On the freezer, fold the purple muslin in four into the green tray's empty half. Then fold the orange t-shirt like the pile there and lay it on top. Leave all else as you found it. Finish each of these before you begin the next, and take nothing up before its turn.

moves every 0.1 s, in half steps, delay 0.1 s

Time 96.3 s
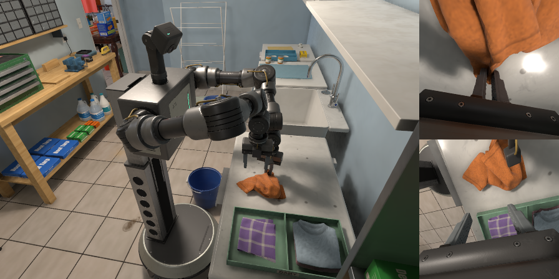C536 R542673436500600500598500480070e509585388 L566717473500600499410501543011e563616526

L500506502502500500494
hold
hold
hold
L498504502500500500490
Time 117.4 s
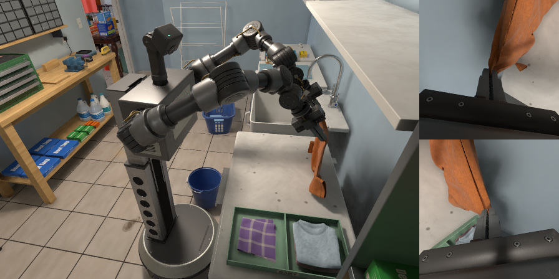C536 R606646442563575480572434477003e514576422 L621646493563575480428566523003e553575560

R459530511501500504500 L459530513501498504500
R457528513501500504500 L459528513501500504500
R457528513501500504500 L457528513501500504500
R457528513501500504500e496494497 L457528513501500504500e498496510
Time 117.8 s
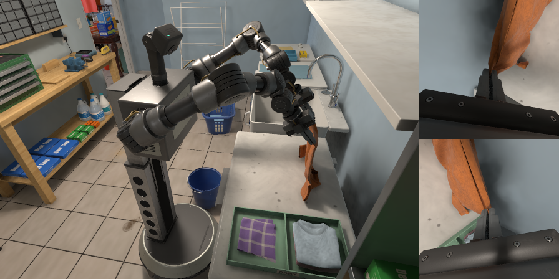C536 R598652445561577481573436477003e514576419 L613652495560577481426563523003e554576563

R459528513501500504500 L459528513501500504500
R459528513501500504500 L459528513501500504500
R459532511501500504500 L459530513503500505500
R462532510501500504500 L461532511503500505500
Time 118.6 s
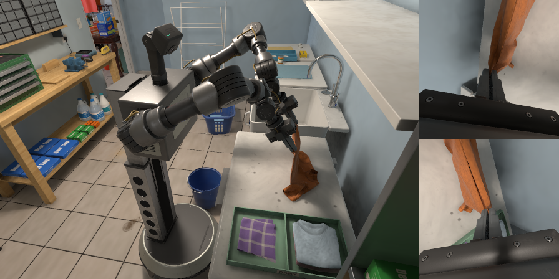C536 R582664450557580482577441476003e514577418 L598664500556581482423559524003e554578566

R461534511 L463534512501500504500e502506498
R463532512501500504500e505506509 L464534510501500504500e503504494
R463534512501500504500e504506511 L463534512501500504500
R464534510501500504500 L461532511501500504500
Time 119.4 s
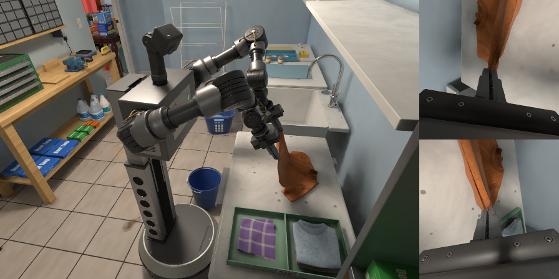C536 R568677454552584484580446475003e517581420 L583677505552584484420554525003e557582565

R462532510501500506500 L461534511503500505500e516530499
R461534511501500506500 L461534511503500507500e515532497
R463534512501500506500 L463534512503500507500e512524492
R461534511501500506500 L461534511501500506500e508518487
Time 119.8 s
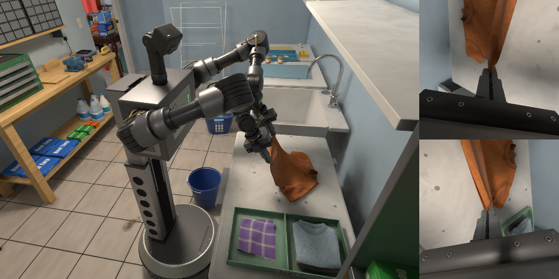C536 R560684457549586485582449474003e519584422 L576684507548586485418551526003e559587564

R459534511501500506500 L461534513501500506500
R459534511503500507500 L459532511503500507500
R461534511503500507500 L459534511503500507500
R461534511503500507500 L461534511503500507500
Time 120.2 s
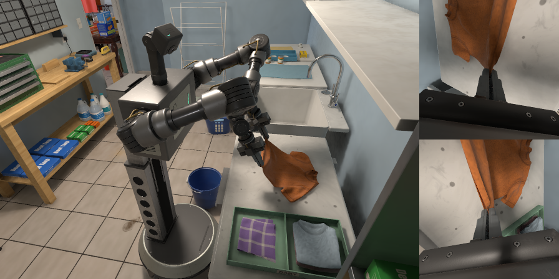C536 R552691459545588486584452474003e520588424 L568691510545588486416547527003e561591561

R461534511501500506500 L461534511503500507500
R461532511501500506500 L461532511503500507500
R461532511501500506500e507518519 L461532511501500506500
R463532512503500507500e505516517 L463532512501500506500
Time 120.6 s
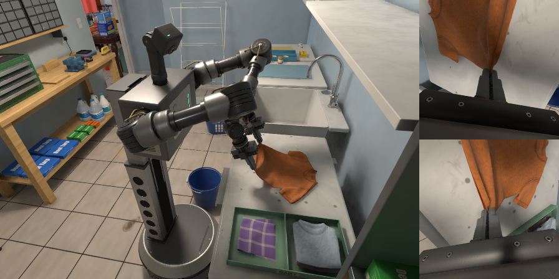C536 R545697461542590487586456473003e522592427 L561697512541590487414543527003e563595557

R465532512503500507500e505518515 L465530512503500507500
R466530510503500509500e506522509 L465530512503500507500
R468528509503500509500e507524505 L468528511503500509500
R468528509503500509500e511536496 L468528509503500509500
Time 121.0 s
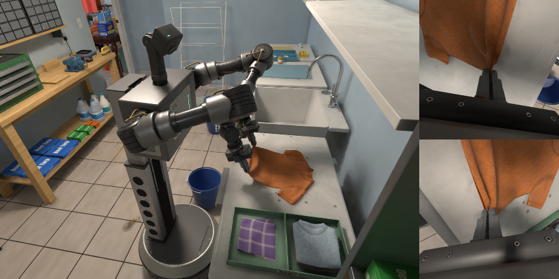C536 R538704463537592488588461473003e523596430 L554703514537592488412539528003e564600553

R468528511503500509500e512546490 L468526509503500509500
R470526509503500509500e510542492 L468526509503500509500
R470526509503500509500e506530499 L470526509503500509500
R472524507503500509500e506526503 L472524509503500509500
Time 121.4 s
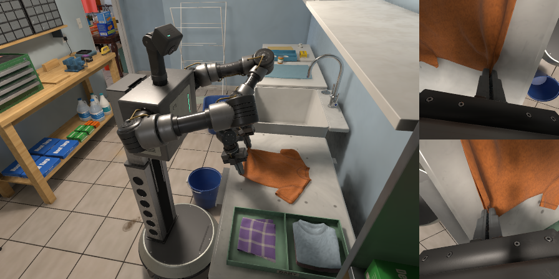C536 R533708465533594490590466472003e525604429 L548708516533594490410534528003e565605551

R481516507 L481516507
hold
hold
hold
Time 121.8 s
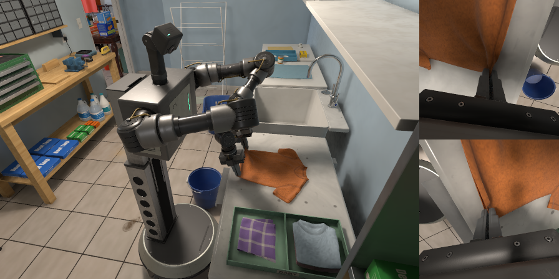C536 R529712466529595491591469472003e526607430 L545712517529595491409530529003e566608550

hold
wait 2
R502500500 L502500500
hold
hold
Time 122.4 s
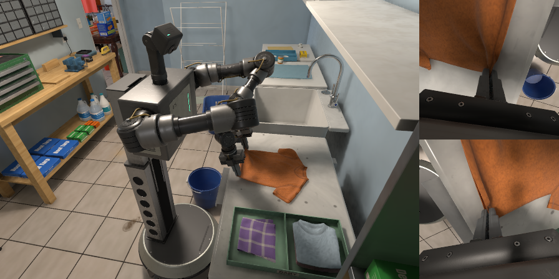C536 R529712466529595491591469472003e526607430 L545711517529595491409530529003e566608550

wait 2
R498500498
L500500498 B500500502
R497500495500502500500 L499500496500502500500 B500500505
L499500496 B501500507
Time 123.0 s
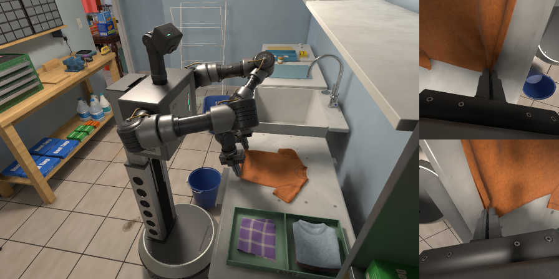C536 R529712466529595491591469472003e526607429 L545711517529595491409530528003e566608550

R497500495 L499500494500502500500 B501500510
R495500493500502500500 L499500492500502500500 B501500512
R494500489500504500500 L500500488500504500500 B501500514
R493498484500506500500 L501500484500504500500 B501500515
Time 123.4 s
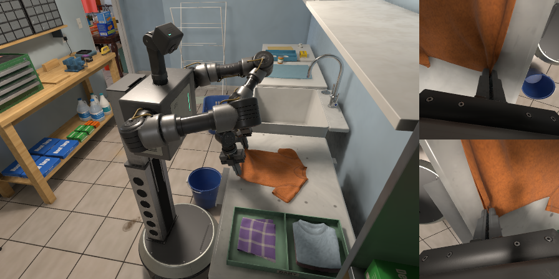C536 R530712467530595491591469473003e529607431 L545712518529595491409531527003e564608553

R491498482500506500500 L501500480500506500500 B501500517
R489500480500506500500 L502500476500506500500 B502500519
R490500478500506500500 L501498474500508500500 B502500520
R488500476500508502500 L503500472500508500500 B502500521
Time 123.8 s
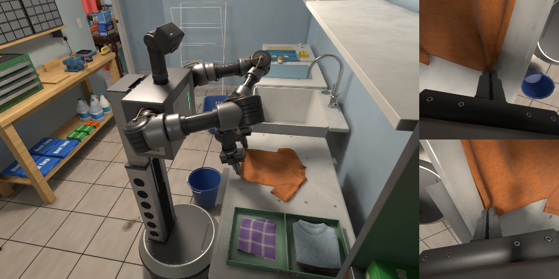C536 R530711469530595492591469474003e532607435 L544712520530595492408531526003e562608557

R486500473500508502500 L501500470500508500500 B501500522
R486500473500510500500 L502500468500508500500 B502500523
R487500471498510500500 L502498466500510500500e498494475 B502500523
R487500469498510500500 L504498464500510500500 B502500523
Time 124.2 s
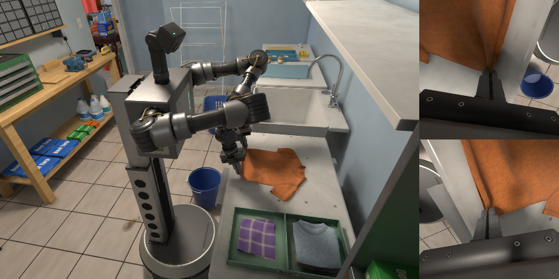C536 R530712470530595492592469475003e537607438 L544712521530595492408531525003e559609560

R487500467500510500500 L504500464500510502500 B502500524
R485500469500510500500 L504500464500510502500 B502500524
R485500469500510500500 L504500464500510500500 B502500523
R485500469500510502500 L504500464500510500500 B502500522
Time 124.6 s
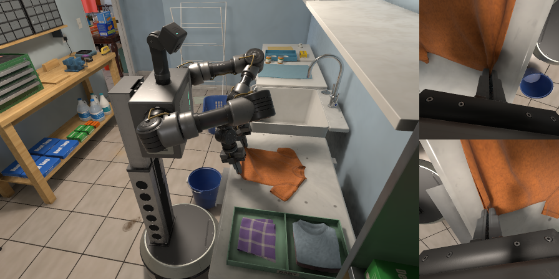C536 R531712470530595492592469475003e542607443 L544712522529595492408530525003e555608565

R487500467500510502500 L502498464500510500500 B502500521
R487500467500508500500e501494492 L502500464500508500500 B501500521
R487500471500508500500 L504500466500508500500 B501500519
R486500473500508500500 L504500468500508500500 B501500518
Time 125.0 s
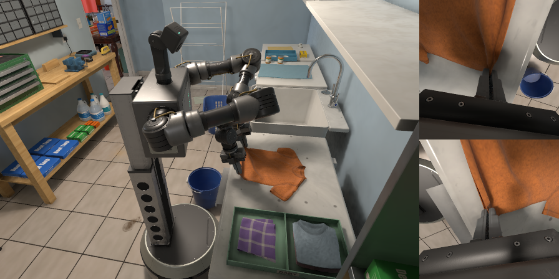C536 R531712470529595492592469475003e547607448 L544712521529595492408530525003e552609567

R488500474500510500500 L503500470500508500500 B501500516
R490500474500508500500 L505500472500508500500 B501500514
R492500478500506500500 L503500474500508500500 B501500511
R493500481500506500500 L504498476500506500500 B501500509
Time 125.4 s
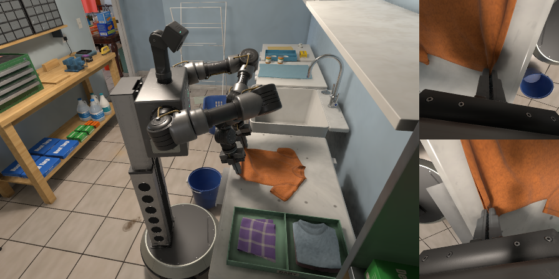C536 R530712469530595492592469474003e549606453 L544712521529595492408530526003e549609568

R493500483500506500500 L501500480500506500500 B501500507
R494500487 L503500484 B501500505
R496500489500504500500 L502500488500504500500
R497500491 L502500490
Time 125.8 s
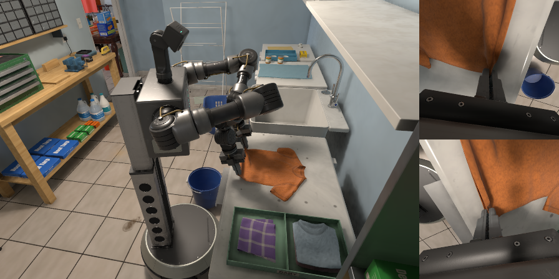C536 R530712468530595491591469473003e551607455 L544712519529595492409530527003e548610568

R497500493 L501500492500502500500
hold
R498500498 L500498498
hold
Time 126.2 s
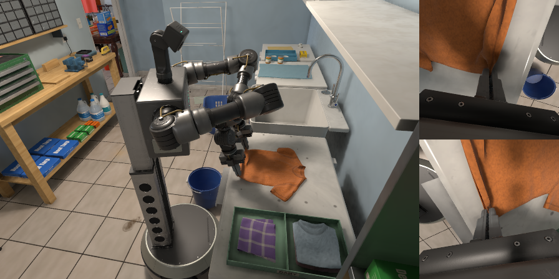C536 R529712467530595491591469472003e551607455 L545712517529595491409531528003e548610567

hold
hold
R507478495501496504500 L503478496501496504500
R516456491503494509500 L505456495503492509500
R521442485502492511500 L506442491502492511500
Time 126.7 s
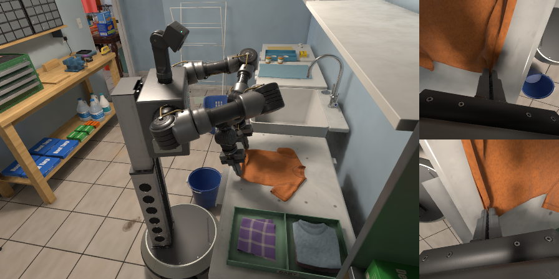C536 R530709466528596492592470473003e551606453 L545709517528596492408529527003e548608567

R519442485502490513500 L504444489502490513500
R517444485502490513500 L502444488502490513500
R517444487502490513500 L500444490502490511500
R517444487502492511500 L498444489502492511500
